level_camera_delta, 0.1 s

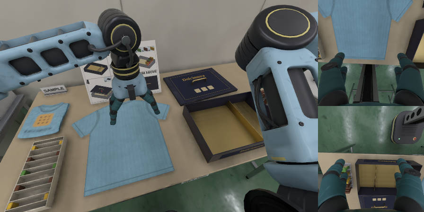R 509 303 213, 0 100 0, -95 0 -30, 112, tips 19 -66 131, 19 66 131, -19 66 131, -19 -66 131. L -74 306 269, 0 100 0, 95 0 30, 112, tips 19 66 131, 19 -66 131, -19 -66 131, -19 66 131. Base. Head -17 46. Camera 553, 0 72 69, 100 0 0

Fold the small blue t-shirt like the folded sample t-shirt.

R501500499500500500500 L501500499500500500500 B517521487
